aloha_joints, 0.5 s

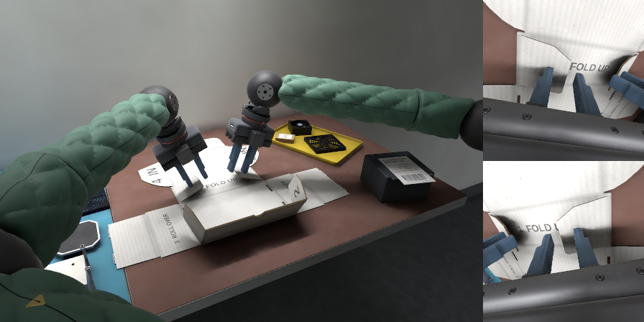R joints 89 10 -82 69 97 -79 58, 906 188 860, -1 35 -94, 1 -94 -35, 30. L joints 104 47 -106 83 117 -74 32, 905 301 860, 0 -34 -94, 2 -94 34, 30. Torso joints 461. Base. Camera 218 493 1317, 79 -36 -50, -42 -91 0
[1.820, 0.823, -1.849, 1.442, 2.038, -1.299, 0.556, 0.27, 1.561, 0.169, -1.437, 1.212, 1.693, -1.378, 1.015, 0.27, 0.461, 0.000, 0.000, 0.000]

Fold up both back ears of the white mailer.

[1.810, 0.825, -1.856, 1.447, 2.060, -1.268, 0.546, 0.27, 1.553, 0.171, -1.449, 1.217, 1.701, -1.341, 1.012, 0.27, 0.462, 0.000, 0.000, 0.000]
